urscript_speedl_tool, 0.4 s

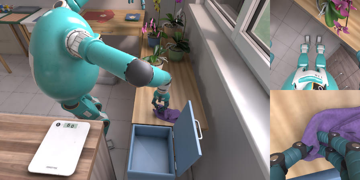R 139 747 627, -1 100 1, 93 1 -37, 1, tips 0 -10 146, 12 9 147, -12 6 147. L 7 285 1045, 0 100 0, 49 0 -87, 126, tips 0 75 145, 12 -74 147, -12 -74 147. Base. Camera 1505, -1 69 73, 100 1 0

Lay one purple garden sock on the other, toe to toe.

speedl(in_tool([0.012, 0.087, -0.080, 0.00, 0.00, -0.54]), a=5) # right
rq_move(255) # right
set_thumb([0.000, 0.058, -0.035]) # right
set_index([0.000, -0.048, -0.023]) # right
set_middle([0.000, -0.040, -0.025]) # right
speedl(in_tool([0.000, 0.000, 0.000, 0.00, 0.00, 0.00]), a=5) # left
rq_move(0) # left
set_thumb([0.000, 0.000, 0.000]) # left
set_index([0.000, 0.000, 0.000]) # left
set_middle([0.000, 0.000, 0.000]) # left
set_base([0.000, 0.000, 0.000])
